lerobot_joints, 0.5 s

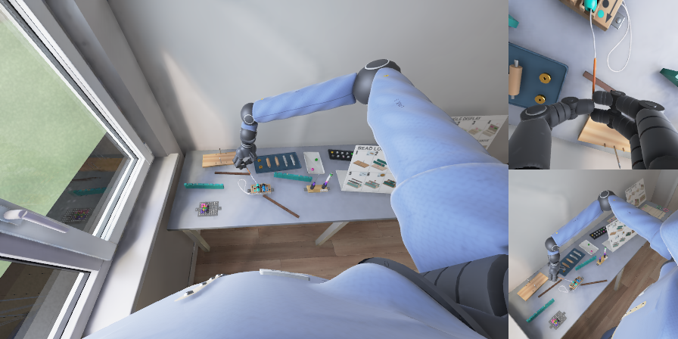R joints 88 22 -113 95 -58 -8 49, 766 -8 69, 9 11 -99, -39 92 7, 0, tips 0 -10 158, 15 8 160, -15 7 160. Torso joints 717. Camera 132 -11 843, 61 -5 -79, -9 -100 0
{"j1.pos": 87.6, "j2.pos": 21.9, "j3.pos": -113.5, "j4.pos": 95.2, "j5.pos": -58.4, "j6.pos": -7.7, "j7.pos": 49.1, "grip.pos": 0, "thumb_x.pos": 0.0, "thumb_y.pos": -9.8, "thumb_z.pos": 158.5, "index_x.pos": 15.2, "index_y.pos": 7.9, "index_z.pos": 160.0, "middle_x.pos": -15.2, "middle_y.pos": 6.6, "middle_z.pos": 159.7, "t1.pos": 716.7}

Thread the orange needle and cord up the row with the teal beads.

{"j1.pos": 91.1, "j2.pos": 16.1, "j3.pos": -115.5, "j4.pos": 96.0, "j5.pos": -57.9, "j6.pos": -10.8, "j7.pos": 34.4, "grip.pos": 0, "thumb_x.pos": 0.0, "thumb_y.pos": -5.3, "thumb_z.pos": 155.5, "index_x.pos": 15.2, "index_y.pos": 3.7, "index_z.pos": 157.8, "middle_x.pos": -15.2, "middle_y.pos": 2.8, "middle_z.pos": 157.6, "t1.pos": 717.8}
